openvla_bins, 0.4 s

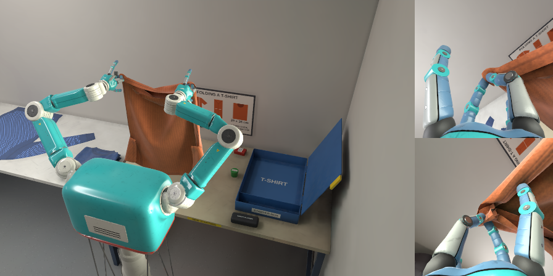R -81 -249 1602, 32 -50 81, -95 -16 27, 0, tips 0 -5 124, 75 0 122, 0 8 123, -75 0 122. L -452 -313 1703, 32 -49 81, 95 18 -26, 0, tips 0 14 120, 76 0 122, 0 5 121, -76 0 122. Base. Camera 1456, -1 -82 -58

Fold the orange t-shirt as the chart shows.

128 128 128 128 128 128 0 128 128 128 128 128 128 128 128 128 128 128 128 128 128 128 128 128 128 0 128 128 128 128 128 128 128 128 128 128 128 128 99 128 128
